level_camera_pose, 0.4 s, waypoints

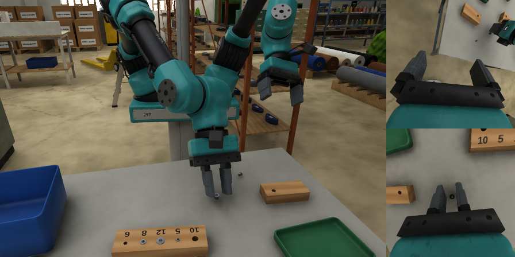R 47 337 425, 11 85 -52, -98 0 -21, 23. L 237 233 682, -2 73 -69, -93 -27 -26, 94. Camera 369, 0 43 90, 100 1 0
R512584356511585448402500479023 L559558420498573431407473474094

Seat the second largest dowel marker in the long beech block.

R512586356511585448402500479020
